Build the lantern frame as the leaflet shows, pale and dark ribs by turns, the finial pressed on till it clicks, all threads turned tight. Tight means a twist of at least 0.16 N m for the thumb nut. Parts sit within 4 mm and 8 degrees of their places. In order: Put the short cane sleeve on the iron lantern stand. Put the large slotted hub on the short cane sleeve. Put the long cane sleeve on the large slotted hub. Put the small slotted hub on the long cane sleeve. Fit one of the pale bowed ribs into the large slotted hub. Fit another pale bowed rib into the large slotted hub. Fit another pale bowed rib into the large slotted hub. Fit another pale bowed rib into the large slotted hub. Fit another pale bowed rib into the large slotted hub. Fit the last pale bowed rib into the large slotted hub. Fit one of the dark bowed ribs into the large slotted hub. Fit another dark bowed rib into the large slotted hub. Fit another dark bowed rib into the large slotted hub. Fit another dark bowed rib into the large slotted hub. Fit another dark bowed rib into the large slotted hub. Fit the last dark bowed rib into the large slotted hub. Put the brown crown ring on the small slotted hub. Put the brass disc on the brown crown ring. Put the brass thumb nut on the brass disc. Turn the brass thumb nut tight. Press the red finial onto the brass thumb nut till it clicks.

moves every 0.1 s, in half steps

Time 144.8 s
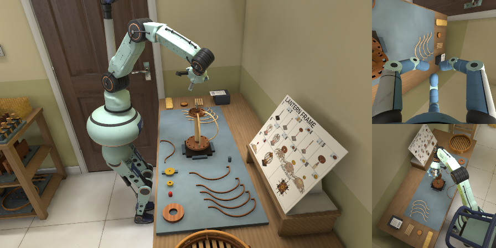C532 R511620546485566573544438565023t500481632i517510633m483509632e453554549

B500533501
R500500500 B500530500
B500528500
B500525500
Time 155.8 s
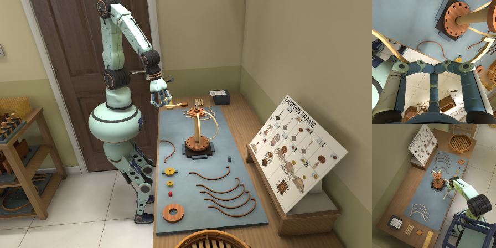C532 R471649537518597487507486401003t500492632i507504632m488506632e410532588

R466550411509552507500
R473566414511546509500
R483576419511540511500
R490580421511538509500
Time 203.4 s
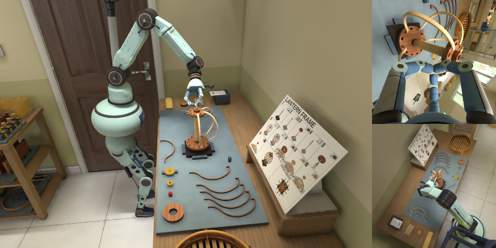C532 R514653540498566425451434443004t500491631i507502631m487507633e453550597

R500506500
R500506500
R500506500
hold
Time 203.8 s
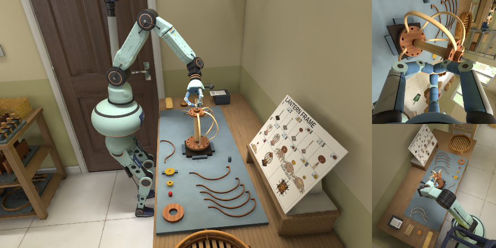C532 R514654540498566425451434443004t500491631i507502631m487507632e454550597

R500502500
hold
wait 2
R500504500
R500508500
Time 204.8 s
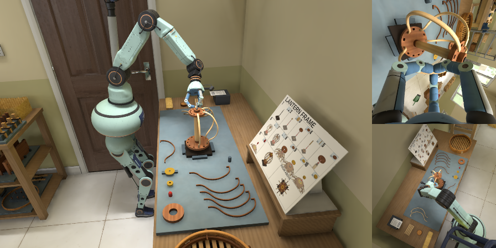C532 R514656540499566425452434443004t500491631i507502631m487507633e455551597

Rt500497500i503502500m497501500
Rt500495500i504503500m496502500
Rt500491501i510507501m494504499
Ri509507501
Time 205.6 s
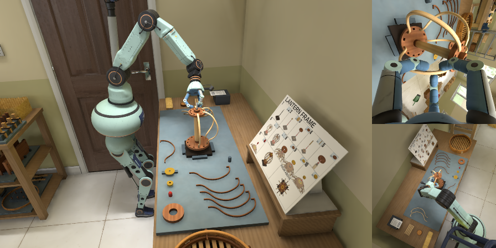C532 R513656540499566425452434443023t500481632i517510632m483510632e455551597

hold
R499488512
R499476524500500502500t500499500m499501500
R500472538505496506500
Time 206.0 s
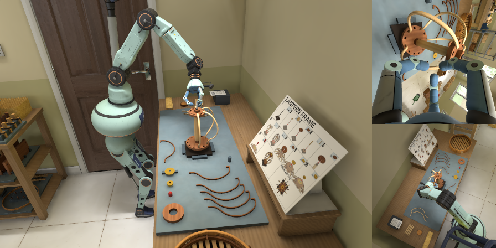C532 R513653544498566425453434442023t500480632i517510632m483510632e454550598

R503480548509490511500t500498500i501501500
R506506556516480522500
R510534559523468532500
R513548563530462535500
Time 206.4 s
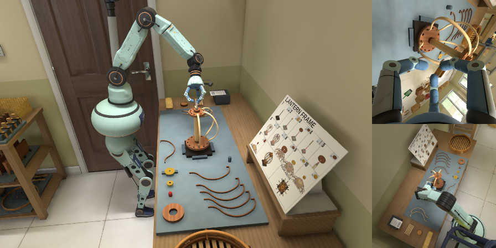C532 R514655555498574433472435429026t500479632i518510632m482511632e452548601

R515550565532458535500
R513550563531456531500
R513552563531454529500
R513550565531454527500
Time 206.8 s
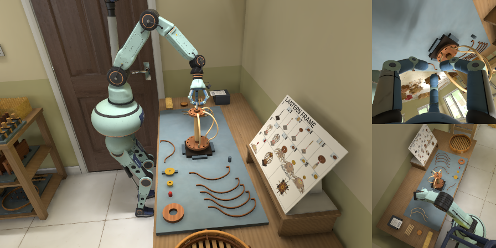C532 R517668571498588452518453413026t500479632i518511632m482511632e456551603

R513552567531452525500
R513554565530450521500
R513554565530448519500
R515554567528448515500
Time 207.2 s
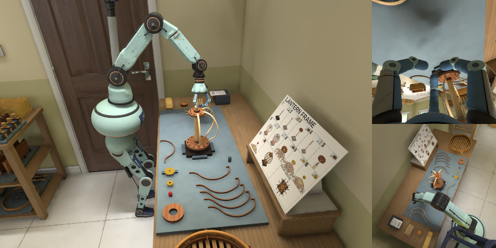C532 R520678584497595469551474418026t500479632i518511632m482511632e461555604

R514556571528446513500
R514556571527444509500
R513558569527444507500
R513556569525446505500
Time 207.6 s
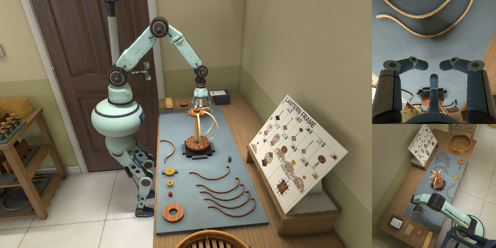C532 R523692602498599489585495447026t500479632i518511632m482511632e467561607

R513552565522450502500
R509542551518460498500
R506528534512474499500
R504514518508486499500
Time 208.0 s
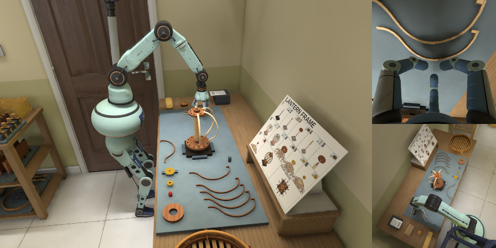C532 R525700613500600499596500471026t500479632i518511632m482511632e472567609

R503506508504494500500
hold
hold
hold
R500518500
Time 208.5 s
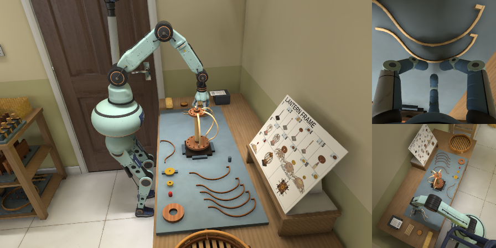C532 R525700613500600500596500472026t500479632i518511632m482511632e473568609

R500536500500498498500
R500540500
R500536498
R498532498
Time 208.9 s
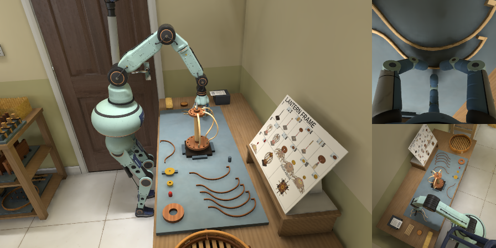C532 R525707613500600500596500473026t500479632i518511632m482511632e476572609

R498526500502500500500
R500514500
hold
R500504500t500500501
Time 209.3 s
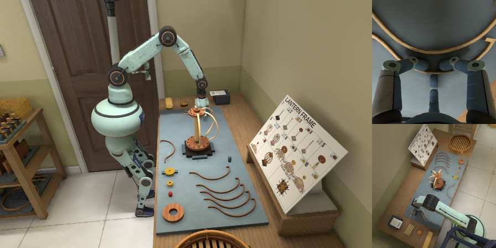C532 R525711613500600501596500473025t500479632i518510632m482510632e478575609

Rt500505501i497498501m503498501
hold
Ri496498501m503498501
Rt500504500i496498500m504498500
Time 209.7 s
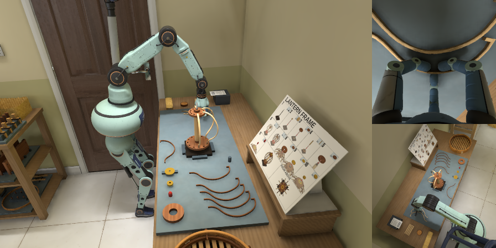C532 R525711613501600501596500473018t500484632i515509632m485509632e478575609

Ri496498500m504498500
Rt500503500i496497500
Rt500503501i496498501m504498501
Rt500503501i496498501
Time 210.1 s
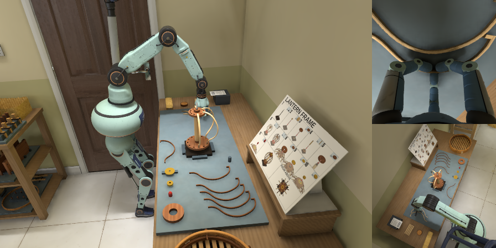C532 R525711613501600501596500473009t500488632i510506632m488507632e478575609

Rt500504501i496498501m499500501
Rt500504500i495498500
Rt500505500i495497500
Rt500505500i495497500
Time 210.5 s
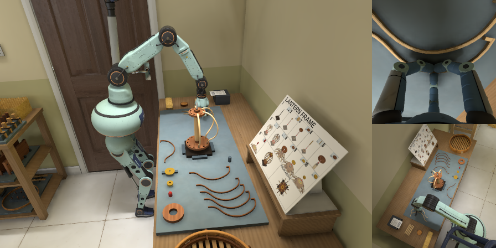C532 R525711613501600501596500473004t500492633i507504633m487507633e477575609

Rt500500499i499499499m502499499
Rt500502497i495497496m506497496
Rt500505496i492496493m510495494
Rt500506496i491495493m510495494
Rm509496495
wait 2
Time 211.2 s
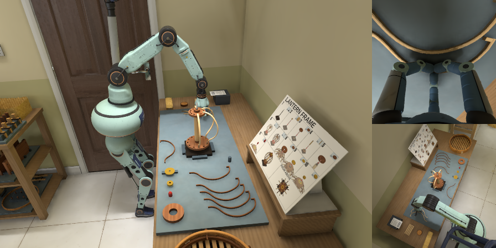C532 R525711613501600501596500473003t500492632i507504632m489506632e478575609

R500492500
R500478500
R498458498
R493442495500502500500
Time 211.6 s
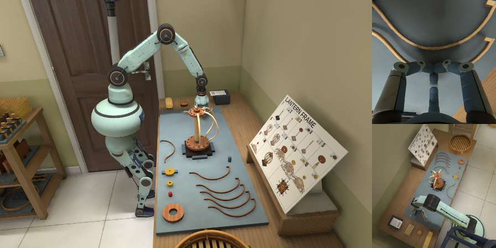C532 R525705613501600501596500473003t500492632i507504632m489506632e475571609

R481434476500510500500m508495494
R465432455500520500500
R454432443500528500500
R447434437498530500500
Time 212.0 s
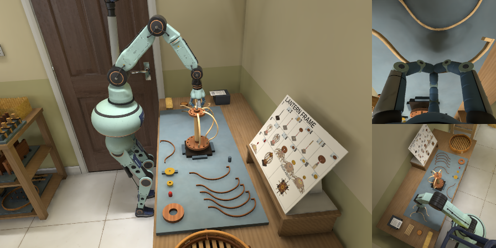C532 R517690603502600501591499458003t500492632i507504632m489506632e465559604

R445436435498532500500
R445436435500534498500
R445436433500536496500
R445438433498536496500
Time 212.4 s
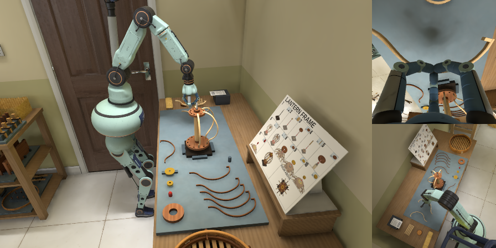C532 R507678590504600500579497439003t500492632i507504632m489506632e450547598

R447438435497534494500
R447436435497536492500
R447436437497538492500
R445436435497538490500
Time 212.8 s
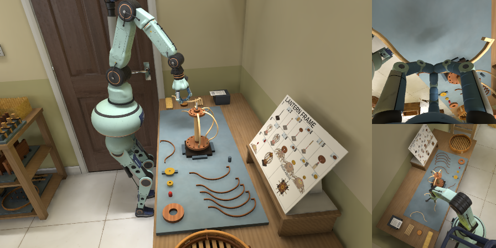C532 R494662574511599497557491418003t500492632i507504632m489506632e432538597

R448442431497540488500
R448446425495542488500
R447454421495544490500
R447464419497546494500
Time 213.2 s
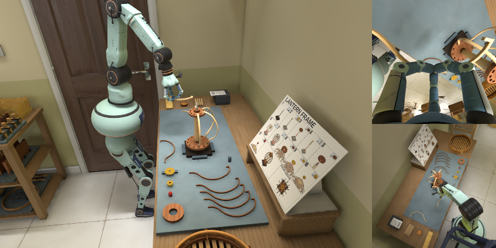C532 R482651558517598490527486405003t500492632i507504632m489506632e416533600

R445476417498548496500
R444488411498548498500
R450498409500546500500
R456506404502546500500
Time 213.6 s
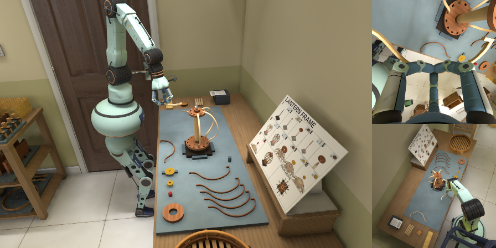C532 R471649539515598485492487401003t500492632i507504632m489506632e414533599

R462520406504546502500
R466534407504544504500
R472554410507540507500
R479568418511534507500
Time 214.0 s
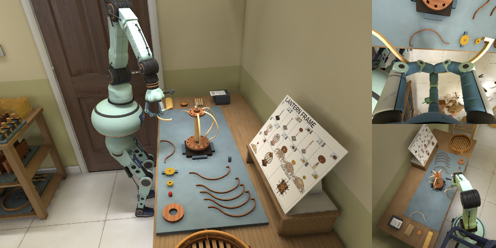C532 R464657520508599488463491408003t500492632i507504632m489506632e422537585

R486576425511530507500
R490580429511528507500
R495582430509526505500
R496584428506526503500
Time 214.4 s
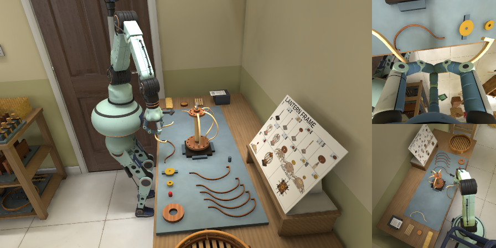C532 R462674504502600495445497417003t500492632i507504632m489506632e432547564

R495584430506526501500
R495582430506524501500
R495582430504524502500
R495584432502524500500
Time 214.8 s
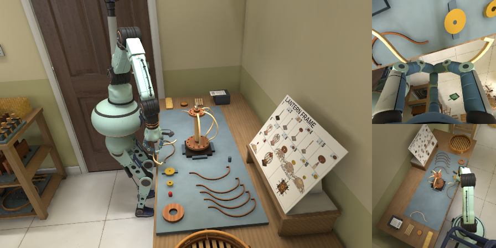C532 R461690491500600500432500427003t500492632i507504632m489506632e437562546

R495580434500522500500
R493572438498518500500
R495556454498514498500
R499538470498510498500
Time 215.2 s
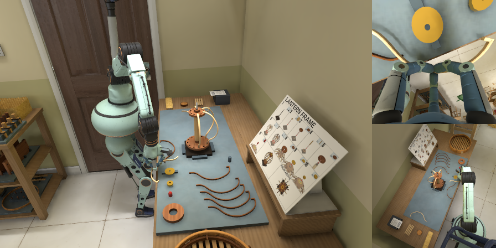C532 R459705479500600501422500437003t500492632i507504632m489506632e438577533

R500520482
R499510492498502500500
R500504498
hold
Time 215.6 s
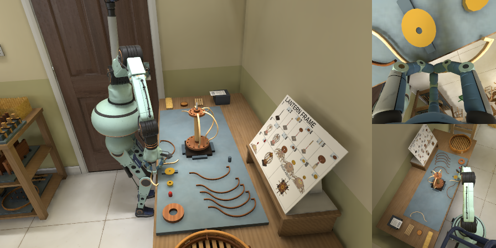C532 R459708477500600500420500440003t500492632i507504632m489506632e439580531

hold
hold
R500506502497498494500
R498512502495496488500
R498514500
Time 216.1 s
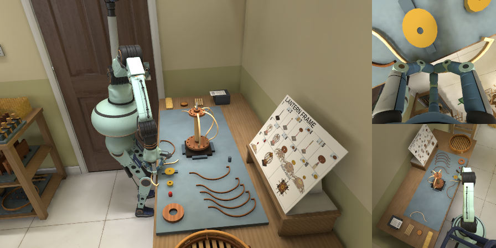C532 R459709477504600498421502438003t500492632i507504632m489506632e438580531

R498514500498498496500
R500510500
R500504500500500500500t500504497i493496495m507497496
Rt500502499i498499499m502499499
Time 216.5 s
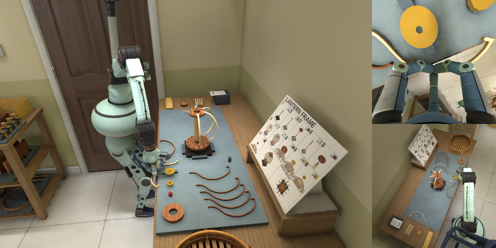C532 R459711477506600497422503438003t500492632i507504632m489506632e438581531

Rt500499500i501501500m499500500
Rt500496500i503502500m497502500
Rt500494500i505503500m496502500
Rt500488500i511507500m491506500
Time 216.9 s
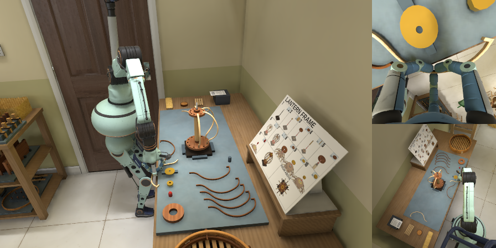C532 R459711477506600497422503438009t500489632i509505632m486507632e438581531

Ri509505500m493505500
Rt500491501i506504500m498502500
Rt500497500
hold
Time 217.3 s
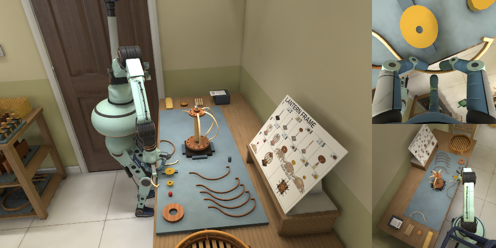C532 R459711477506600497422503438026t500478632i518510632m481511632e438581531

hold
Rt500501500
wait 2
R498482500
R496464498504500498500
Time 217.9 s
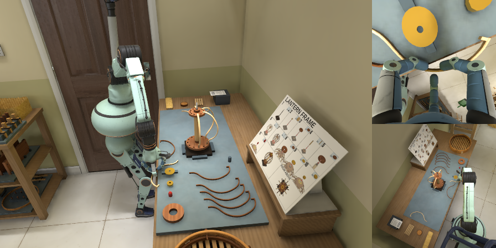C532 R459709477506600497422503438025t500479632i518510632m482511632e437580531

R489462487518498484500
R483470476531496469500
R481480468533492454500
R481486468530490444500
